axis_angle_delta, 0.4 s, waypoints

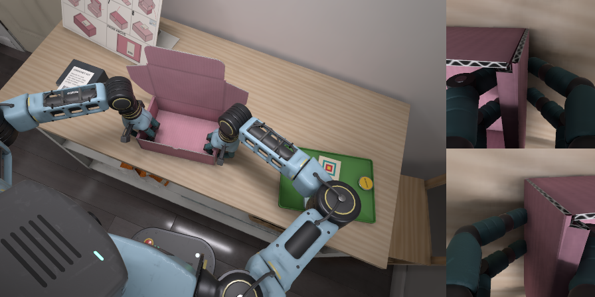R 458 -130 24, -2 13 -99, 1 99 13, 2, tips 19 1 125, 19 19 129, -19 20 129, -19 1 125. L 460 119 24, -1 -13 -99, 1 99 -13, 5, tips 19 12 131, 19 -9 130, -19 -9 130, -19 13 131. Base. Camera 123 -167 862, 38 3 -92, 22 -97 6

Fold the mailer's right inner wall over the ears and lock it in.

right position: 1.3 0.3 0.1; rotation: 0.61 -0.70 0.37 1.1; gripper: 0.0; thumb: 0.0 1.4 -0.9; index: 0.0 -3.0 -1.7; middle: 0.0 -2.8 -1.6; ring: 0.0 2.5 -1.9
left position: 1.3 -0.3 0.0; rotation: -0.70 -0.71 -0.03 0.6; gripper: 0.0; thumb: 0.0 -0.8 -0.3; index: 0.0 0.7 -0.3; middle: 0.0 0.6 -0.2; ring: 0.0 -1.4 -0.6
base: 0.0 0.0 0.0
